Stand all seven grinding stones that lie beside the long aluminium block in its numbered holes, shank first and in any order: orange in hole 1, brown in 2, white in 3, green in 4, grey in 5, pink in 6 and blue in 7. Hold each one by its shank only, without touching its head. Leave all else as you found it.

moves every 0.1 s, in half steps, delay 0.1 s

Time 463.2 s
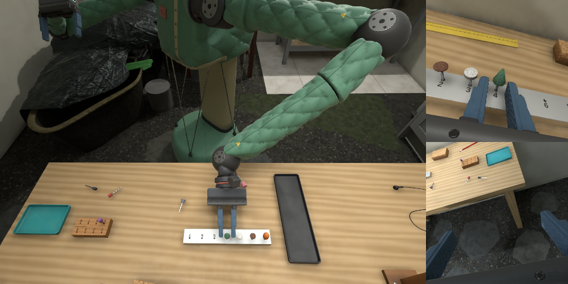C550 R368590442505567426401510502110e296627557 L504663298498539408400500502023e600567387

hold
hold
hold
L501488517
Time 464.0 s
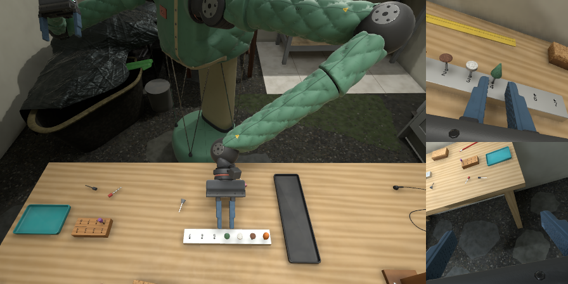C550 R368590442505567426401510502110e296627557 L503660304498542409401489497023e601564389

L477488525526468563500
L473490522527462566500
L471492521526460561500
L468492524527458559500
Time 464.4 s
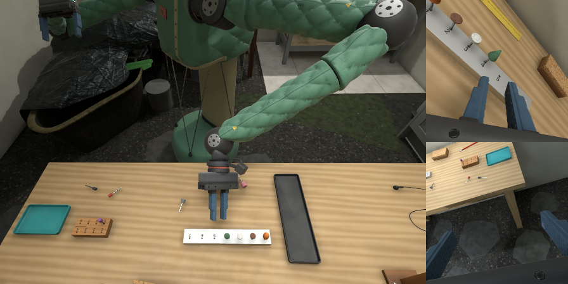C550 R368590442505567426401510502110e296627557 L497658309497557418420449468023e602563391

L467492522528456558500
L465492521528452556500
L463494521527450553500
L463496521528450549500
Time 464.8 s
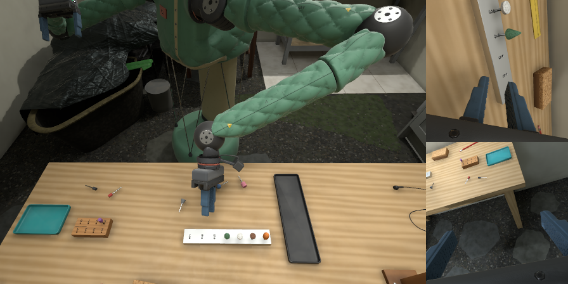C550 R368590442505567426401510502110e296627557 L489657313496572430468433433023e602568389

L465496521528446549500
L463498521526444547500
L464498519527442543500
L464500519529442539500
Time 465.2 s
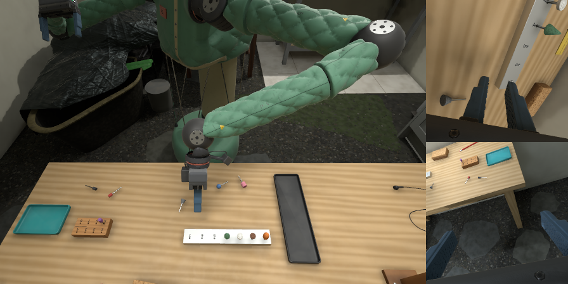C550 R368590442505567426401510502110e296627557 L482657316495581442514443419023e600573387

L466500518529438539500
L468502516527436537500
L471502515528436533500
L473504515529434529500
